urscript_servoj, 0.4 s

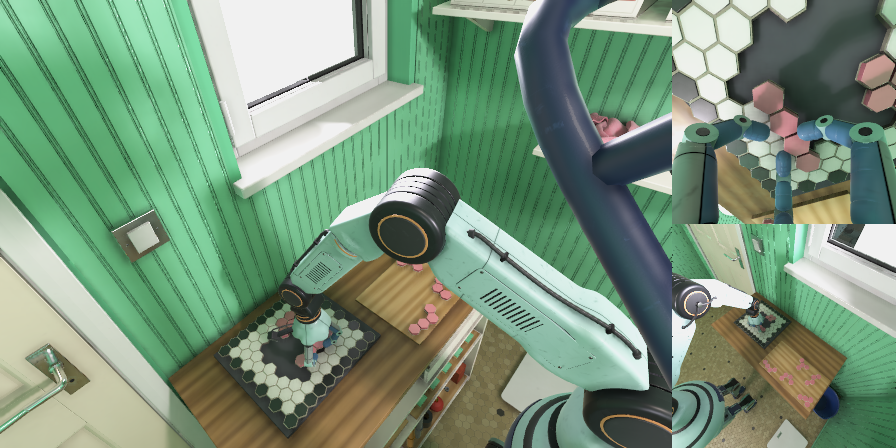R joints -15 46 92 -4 36 74, 510 138 34, -1 -1 -100, 56 -83 0, 33, tips 0 -25 132, 22 12 133, -20 11 133. Torso joints 283. Base. Camera 79 403 872, 57 -50 -65, -71 -69 -9
servoj([-0.2534, 0.7974, 1.5994, -0.0628, 0.6278, 1.2837])
rq_move(196)
set_thumb([0.000, -0.025, 0.132])
set_index([0.022, 0.012, 0.133])
set_middle([-0.020, 0.011, 0.133])
set_torso([0.283])
set_base([0.000, 0.000, 0.0000])

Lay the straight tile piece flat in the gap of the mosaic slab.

servoj([-0.2548, 0.8033, 1.5994, -0.0585, 0.6200, 1.2842])
rq_move(222)
set_thumb([0.000, -0.024, 0.131])
set_index([0.017, 0.010, 0.130])
set_middle([-0.016, 0.010, 0.130])
set_base([0.000, 0.000, 0.0001])
